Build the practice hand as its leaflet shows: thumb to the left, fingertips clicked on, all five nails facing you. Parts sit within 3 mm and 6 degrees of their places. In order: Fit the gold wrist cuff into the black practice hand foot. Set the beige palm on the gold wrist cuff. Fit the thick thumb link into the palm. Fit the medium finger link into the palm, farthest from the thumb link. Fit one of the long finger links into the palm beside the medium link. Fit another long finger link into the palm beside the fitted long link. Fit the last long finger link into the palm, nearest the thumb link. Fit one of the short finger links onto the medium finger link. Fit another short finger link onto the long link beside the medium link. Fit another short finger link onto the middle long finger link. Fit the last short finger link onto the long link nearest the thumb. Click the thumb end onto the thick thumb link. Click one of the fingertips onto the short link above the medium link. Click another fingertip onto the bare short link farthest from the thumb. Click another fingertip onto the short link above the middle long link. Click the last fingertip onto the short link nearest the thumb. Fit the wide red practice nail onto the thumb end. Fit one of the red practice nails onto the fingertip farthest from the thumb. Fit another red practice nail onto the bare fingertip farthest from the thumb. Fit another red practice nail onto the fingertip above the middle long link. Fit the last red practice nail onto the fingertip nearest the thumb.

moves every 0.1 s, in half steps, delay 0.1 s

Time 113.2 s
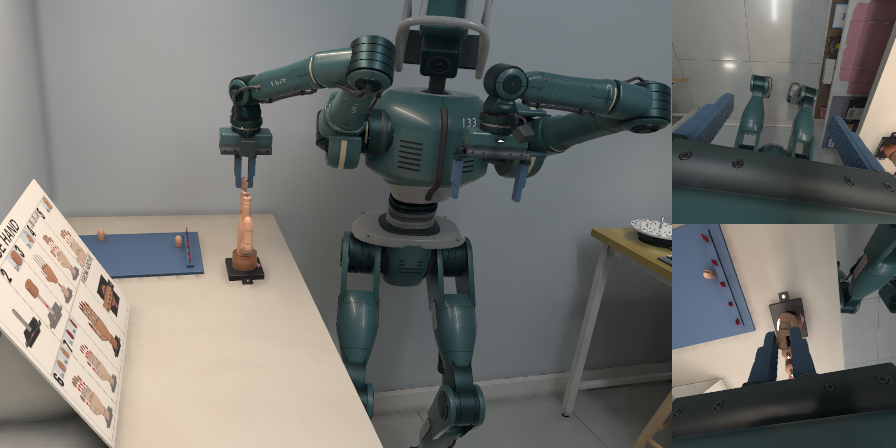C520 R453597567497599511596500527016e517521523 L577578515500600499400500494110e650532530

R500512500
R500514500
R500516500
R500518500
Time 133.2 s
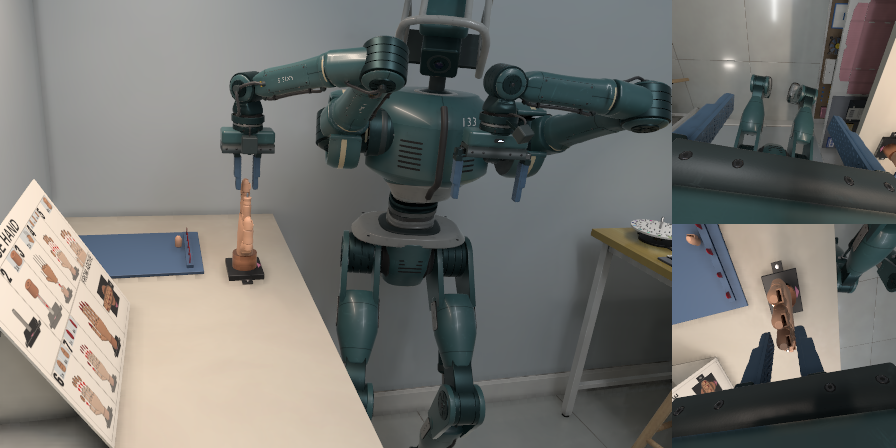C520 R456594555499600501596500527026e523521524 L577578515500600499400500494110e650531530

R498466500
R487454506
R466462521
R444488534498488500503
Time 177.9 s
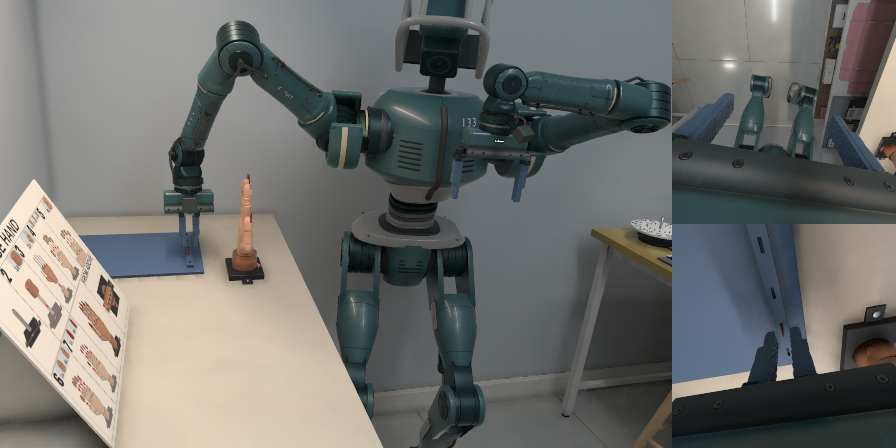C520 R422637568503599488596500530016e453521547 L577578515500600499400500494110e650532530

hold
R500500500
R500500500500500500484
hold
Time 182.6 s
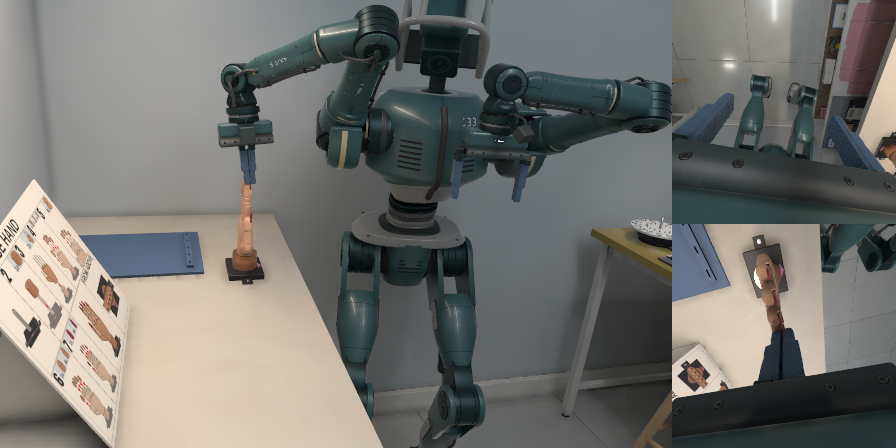C520 R459590550513599490595491528001e519508534 L577578515500600499400500494110e650532530

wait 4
R500500500500500500511
hold
hold
hold
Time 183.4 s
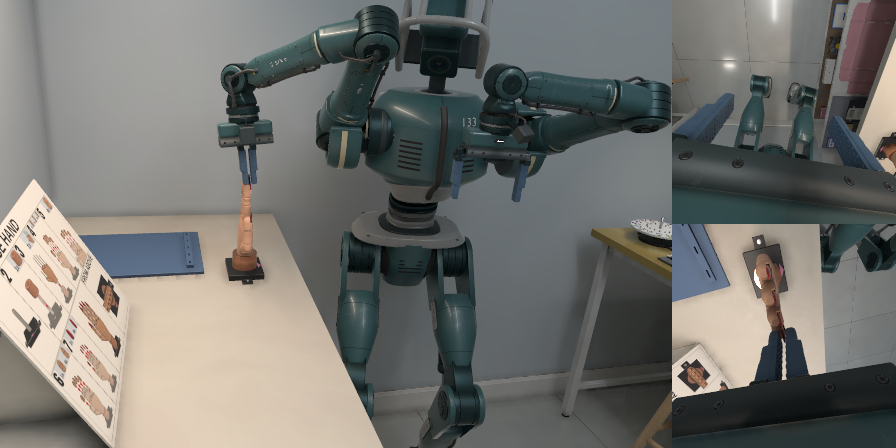C520 R459590550513599490596490528011e519508533 L577578515500600499400500494110e650532530

R500498500500500500504
R500478500
R502454502
R519436511494500501500
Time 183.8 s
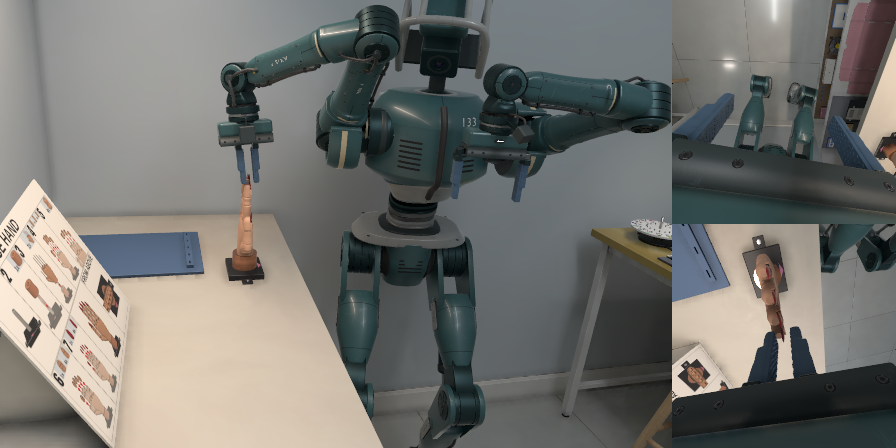C520 R459588550513599490596490528016e519508534 L577578515500600499400500494110e650532530

R535434520490502502500
R530454517491502503500e539504512
Re509530469
Re487548443
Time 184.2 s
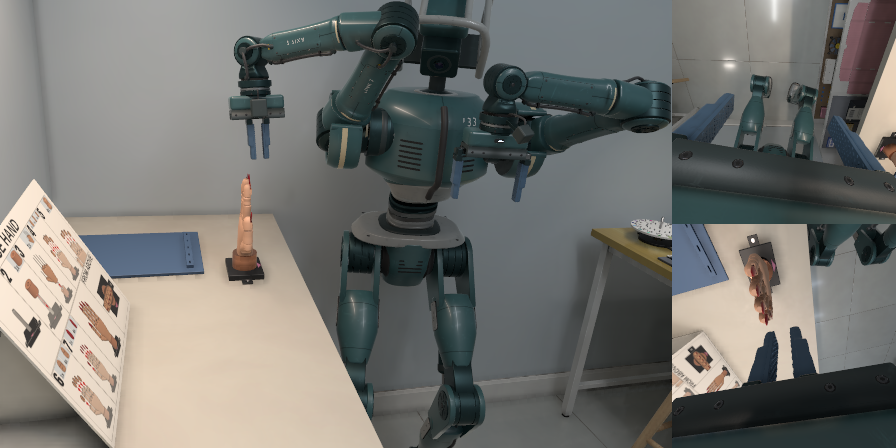C520 R464576554511598485596494528016e528507539 L577578515500600499400500494110e650531530

Re479556438
R500500500e475558441
Re472560445
Re470560449
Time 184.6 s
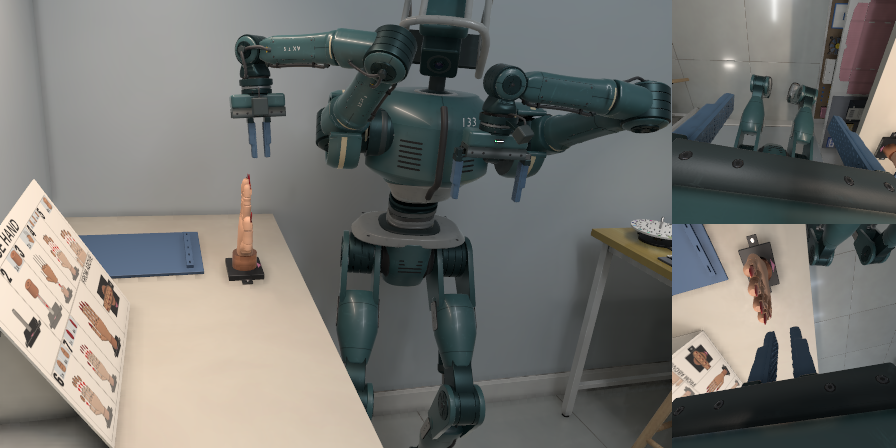C520 R464575553511598485596494528016e525518527 L577578515500600499400500494110e650532530

Re465562454
R502500500498500500514e464560460
R526482514492500501500e497514493
R554462531483502503500e534464528
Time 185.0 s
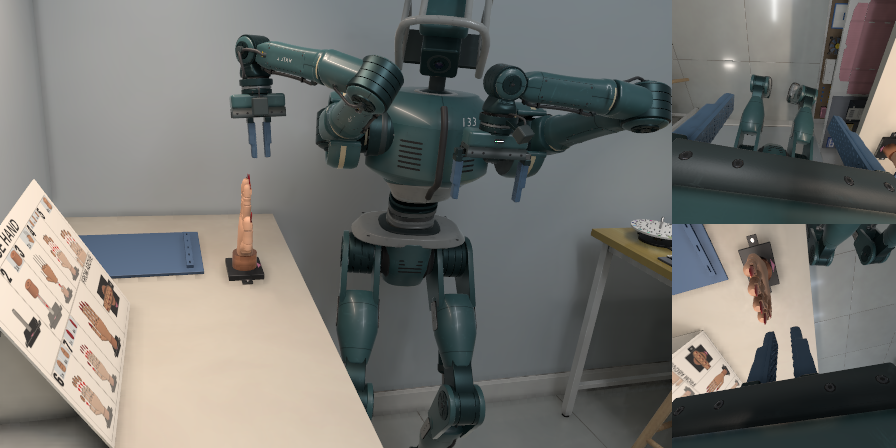C520 R464575554511598485596494528021e518531517 L577578515500600499400500494110e650532530

R561456536481502505500e538458532
R548466530485502504500e525474522
R526484514494502501500e516488513
Re507496505
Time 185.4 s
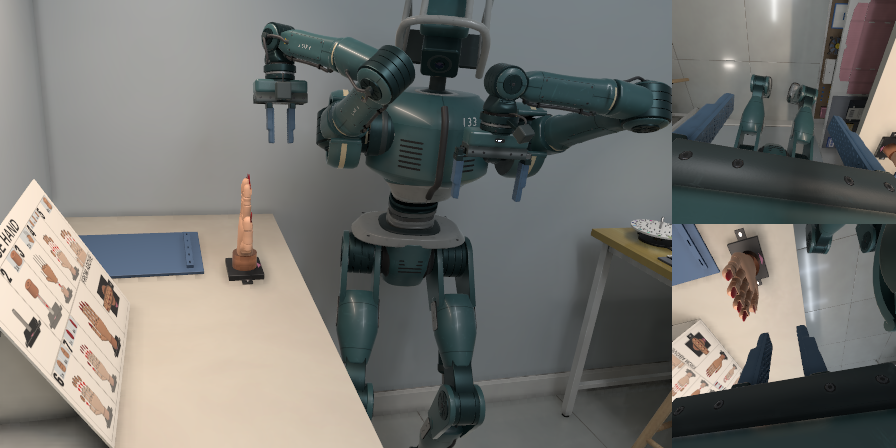C520 R475568560507596473596501527030e524525522 L577578515500600499400500494110e650532530

R502500502
R500500502500500500500
hold
R498500500500500500497
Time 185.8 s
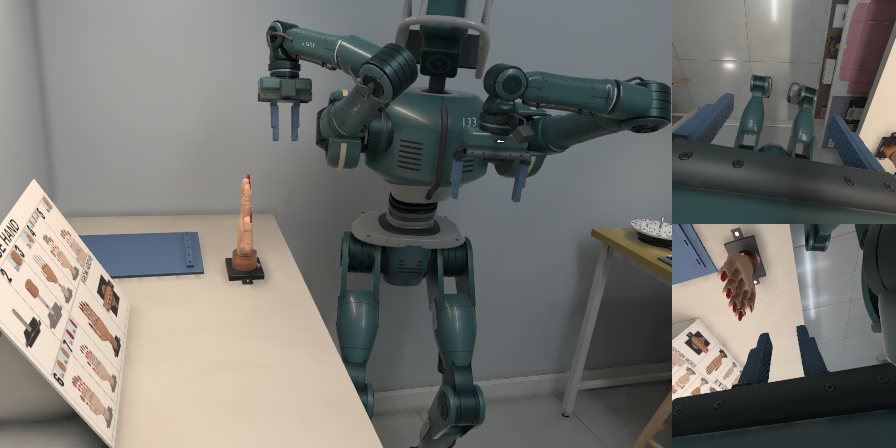C520 R476567560507596473596501526030e525524523 L577578515500600499400500494110e650532530

R485504506506504501497
R466510513512508502500
R440518521520514503500
R418524530527520506500
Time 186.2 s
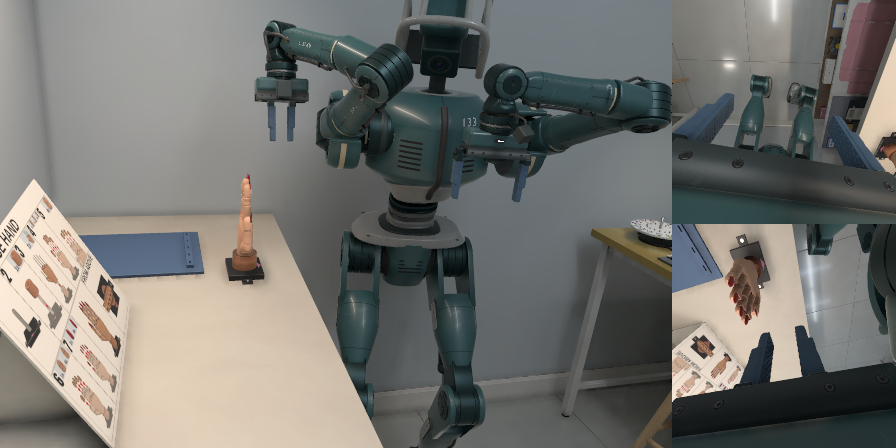C520 R473568562505597476597500524027e522525521 L577578515500600499400500494110e650532530

R416528532529520507500
R425528529526518504500
R448526520518514503500
R474524512510508504500e479518493
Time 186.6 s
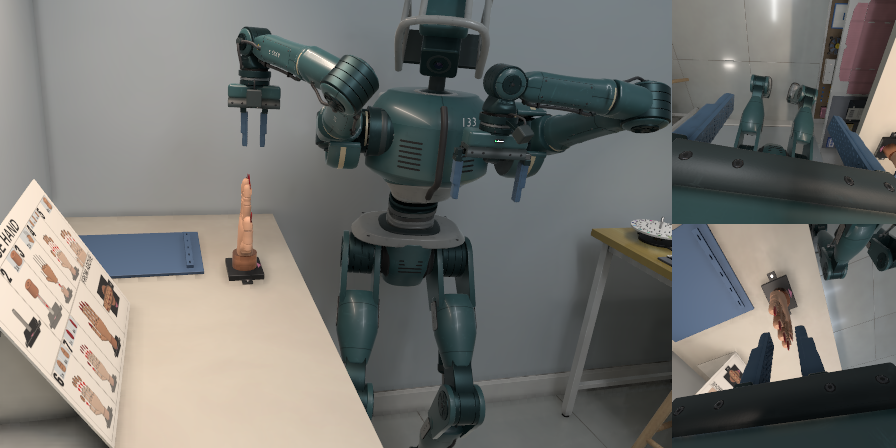C520 R456573568501600495599500510027e506531516 L577578515500600499400500494110e650532530

R491516505e496506497
hold
hold
hold
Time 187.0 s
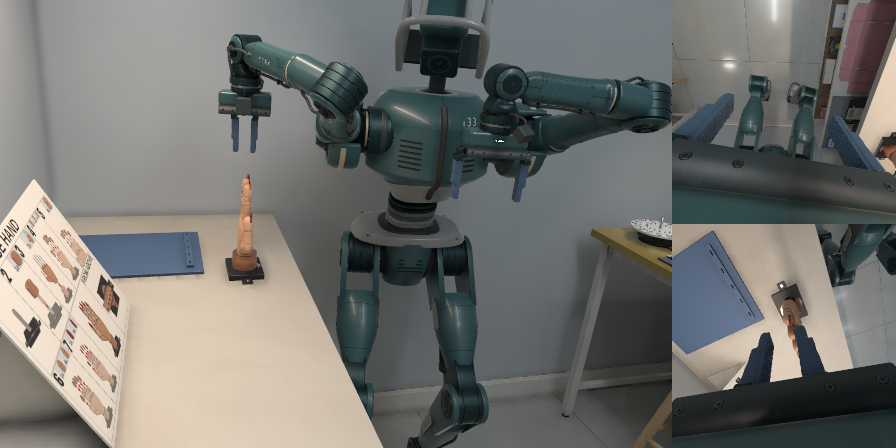C520 R452577570499600499600501507027e503533514 L577578515500600499400500494110e650531530

B500501503
B500503515
B499506533
B499508549
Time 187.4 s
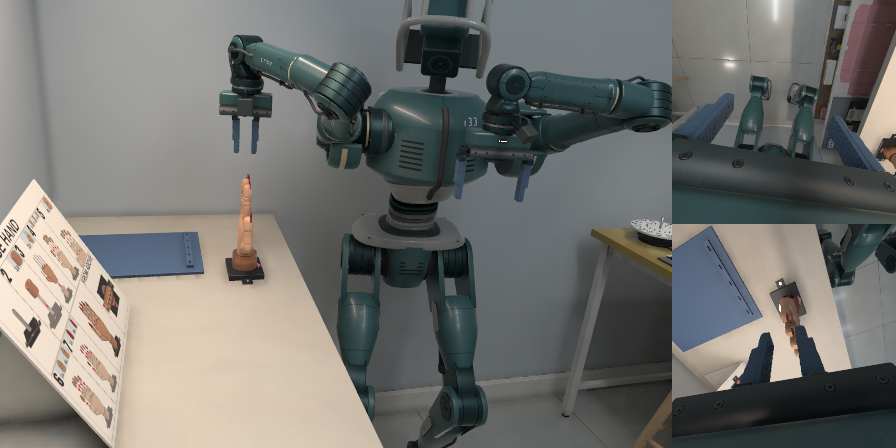C520 R454577567499600499600501510027e505533514 L580578516500600499400500491110e652532532

B498510556
B499510552
B499507540
B499503521
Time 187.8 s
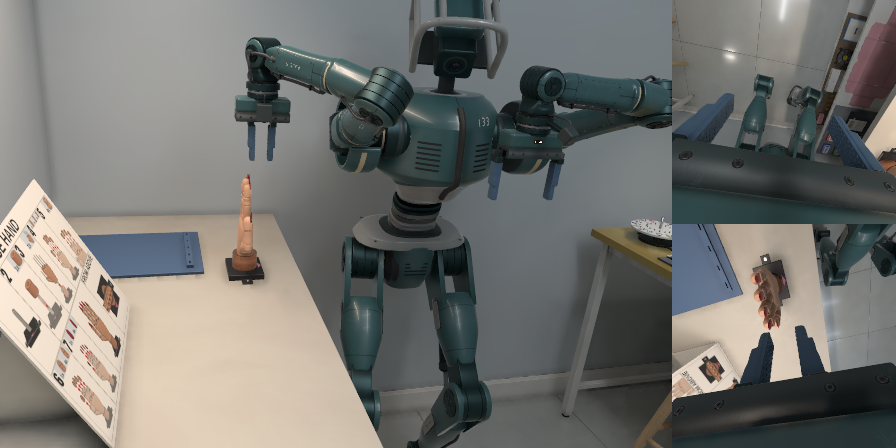C520 R465577552499600499597501525027e523533507 L597578521500600499403500476110e665532547

hold
hold
hold
hold
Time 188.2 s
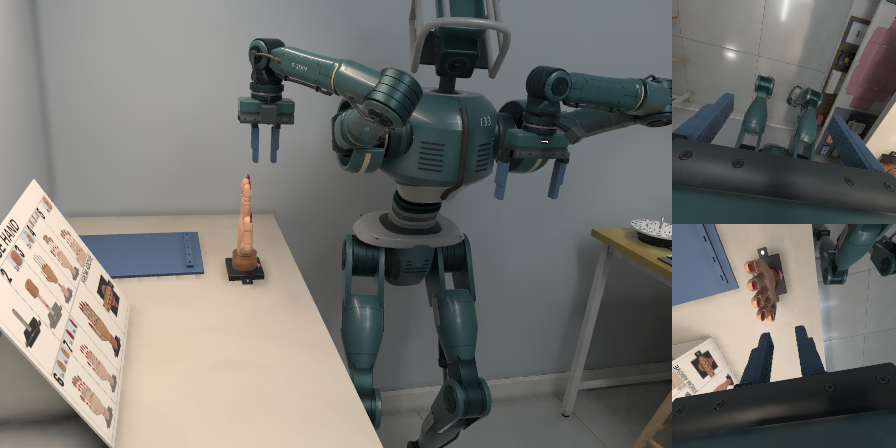C520 R466577550499600499596501527027e527533506 L599578522500600499403500474110e668532551

hold
hold
R488510486510502504485
R476524474521502505500
R470542469525502506500
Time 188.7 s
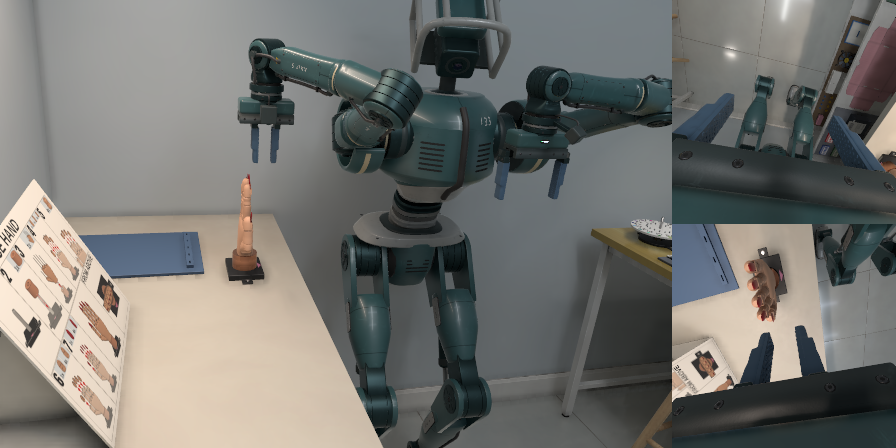C520 R465578549499600501596501526025e527535505 L599578522500600499403500474110e668532551

R476558474521502505500
R486570486
R495578495504500503500
R500572500
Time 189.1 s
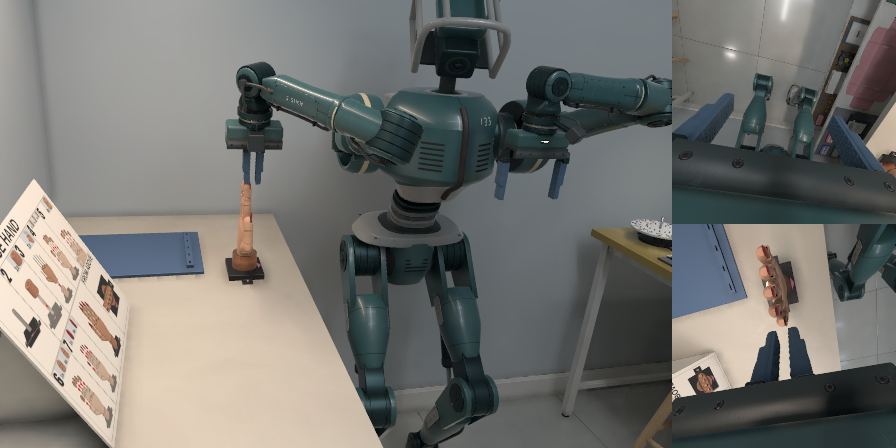C520 R460589544496599516597500525012e529550501 L599578522500600499403500474110e668532551

R500556500500500500500
R500530500
hold
hold
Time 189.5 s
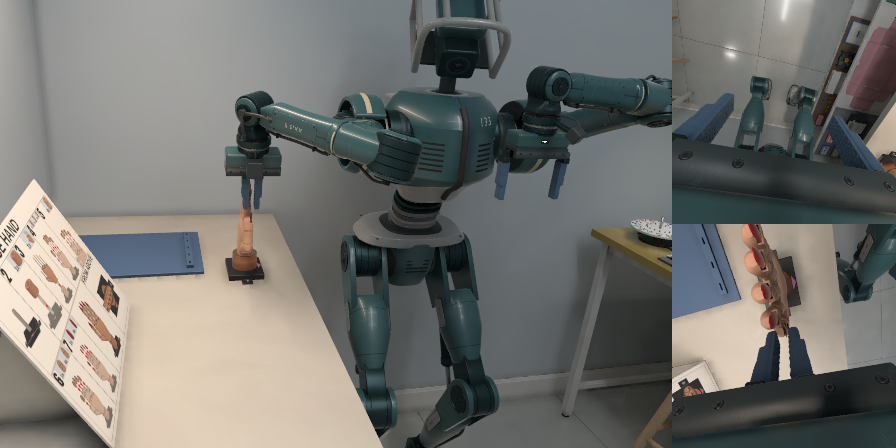C520 R460601544495599517597500525012e530558501 L599578522500600499403500474110e668532551

hold
R500514500
R500526500
R496520499
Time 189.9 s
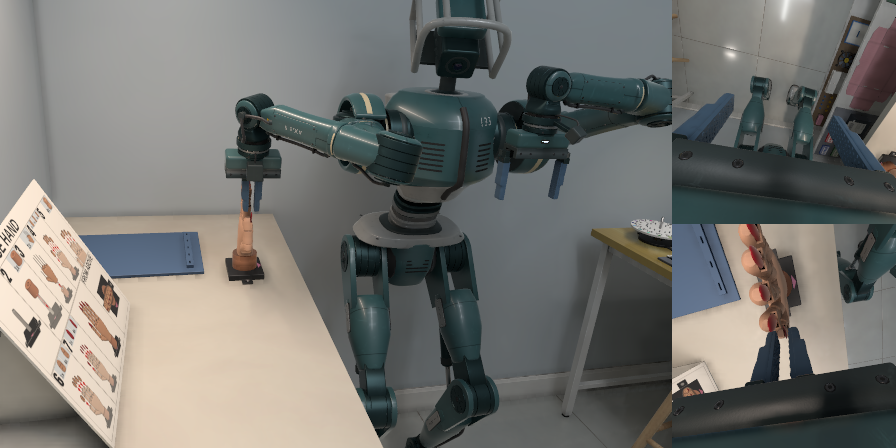C520 R460603544495599516597500525012e530558501 L599578522500600499403500474110e668532551

R492506497
R492500499
R494500499
hold
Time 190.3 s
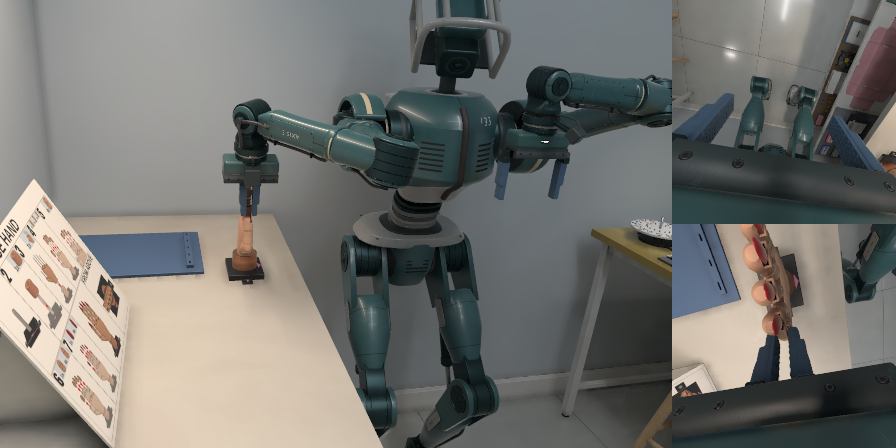C520 R459605543495599516597500525012e529559500 L599578522500600499403500474110e668532551

hold
hold
R502500500
R506500501
R510500502
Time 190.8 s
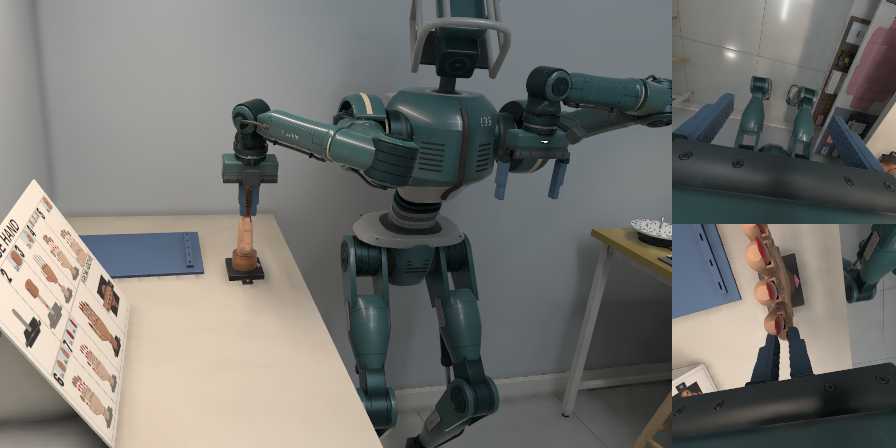C520 R459605543495599516597500525012e528559500 L599578522500600499403500474110e668532551

R510498502
R508500503
R506500503
R504500501
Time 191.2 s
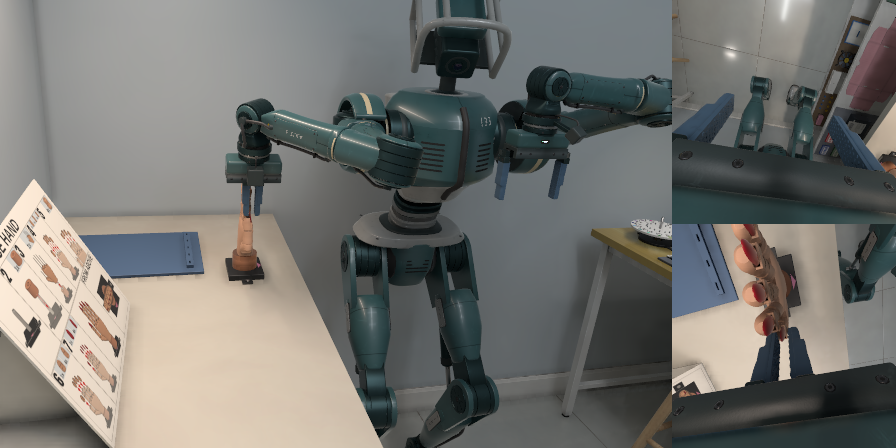C520 R461605544495599516597501525012e530560501 L599578522500600499403500474110e668532551

hold
hold
R496500499
R492500499
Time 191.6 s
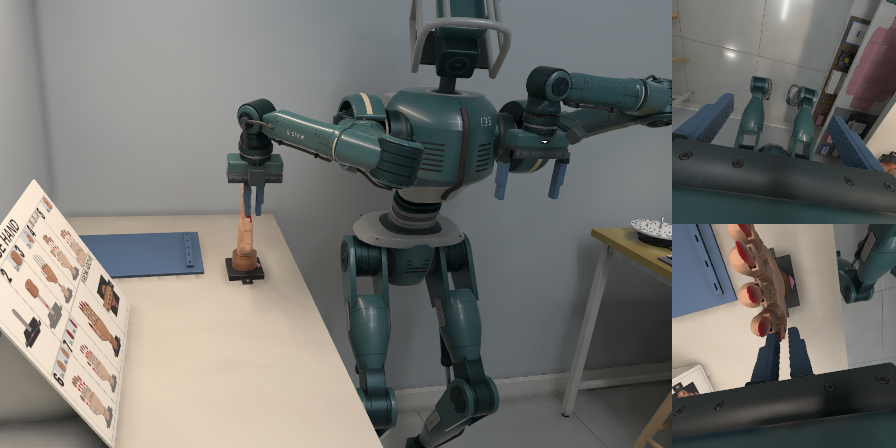C520 R461605544495599516597500525012e531560501 L599578522500600499403500474110e668532551

hold
hold
hold
R500474500500500500504
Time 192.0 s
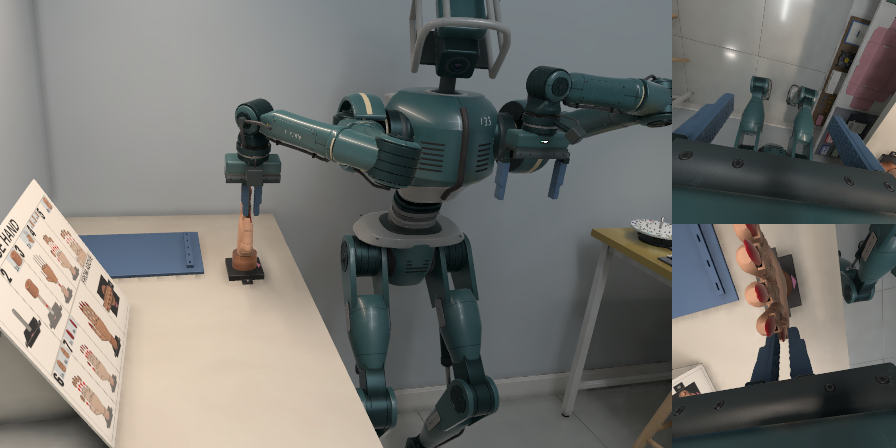C520 R460605544495599516597500525012e530560501 L599578522500600499403500474110e668532551

R500444500e497462504
R500422498
R500414500498500500500
R507412505496500499500
